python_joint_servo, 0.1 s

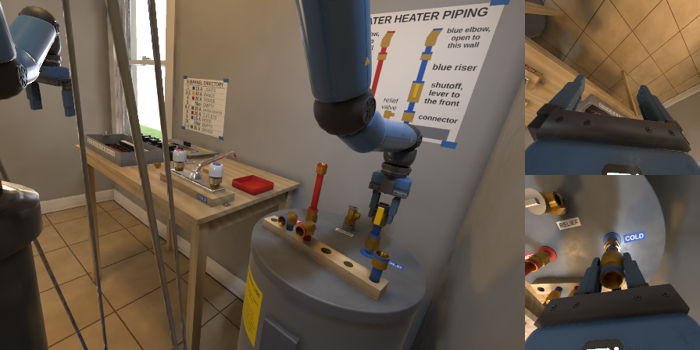R joints 46 24 64 0 -88 169, 423 -575 127, -1 0 -100, -57 -82 0, 39. L joints 28 16 106 0 -115 -28, 475 429 290, 10 6 -99, 0 100 6, 94. Torso joints 832. Camera -224 -239 387, 96 3 -28, 7 -99 13
right.servo_j([0.807, 0.422, 1.110, -0.005, -1.541, 2.942])
right.gripper.move(0.039)
left.servo_j([0.497, 0.271, 1.852, 0.001, -2.003, -0.496])
left.gripper.move(0.094)
torso.move(0.832)

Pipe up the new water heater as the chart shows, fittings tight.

right.servo_j([0.808, 0.434, 1.044, -0.005, -1.488, 2.941])
right.gripper.move(0.027)
left.servo_j([0.494, 0.271, 1.852, -0.001, -2.003, -0.494])
